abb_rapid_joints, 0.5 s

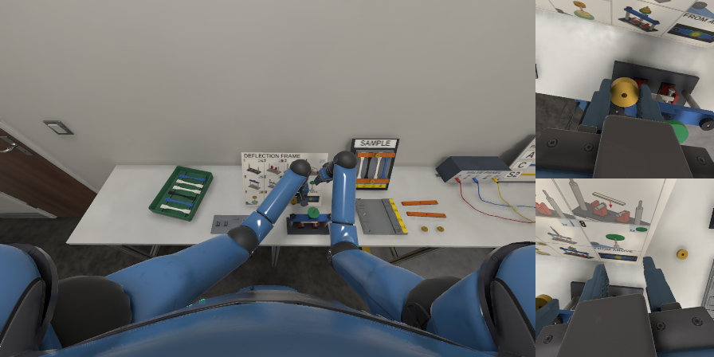R joints 7 19 97 7 -99 -20, 595 -255 203, 29 8 -95, 26 -97 0, 46. L joints -38 33 70 0 -102 38, 513 -118 167, 0 0 -100, 1 -100 0, 34. Torso joints 830. Base. Head 0 54. Camera 104 1 896, 59 0 -81, 0 -100 0
T_ROB_R: MoveAbsJ [7.3,18.5,97.0,6.9,-99.0,-20.0], vmax, fine, tool0;
T_ROB_R: g_MoveTo 45.6;
T_ROB_L: MoveAbsJ [-37.6,32.7,69.7,0.0,-102.1,38.4], vmax, fine, tool0;
T_ROB_L: g_MoveTo 34.3;
Set_torso [830.1];
Set_base [0.0,0.0,0.0];
Set_head [0.1,54.0];

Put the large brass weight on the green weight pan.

T_ROB_R: MoveAbsJ [19.5,22.8,86.2,10.1,-93.8,-32.3], vmax, fine, tool0;
T_ROB_L: MoveAbsJ [-45.2,36.0,77.0,0.4,-109.8,45.6], vmax, fine, tool0;
T_ROB_L: g_MoveTo 0.0;
